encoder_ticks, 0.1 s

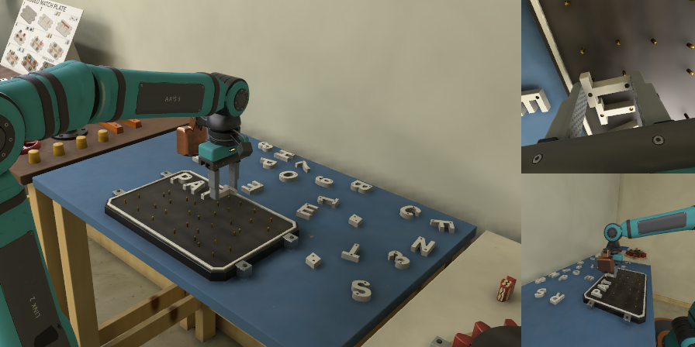R joints 15 -12 116 0 75 -83, 511 -123 55, 0 0 -100, -92 39 0, 47. Camera -517 -557 652, 85 29 -44, 34 -94 4
2222,1911,3370,2047,2906,1109,47

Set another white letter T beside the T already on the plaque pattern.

2223,1913,3379,2047,2896,1109,37
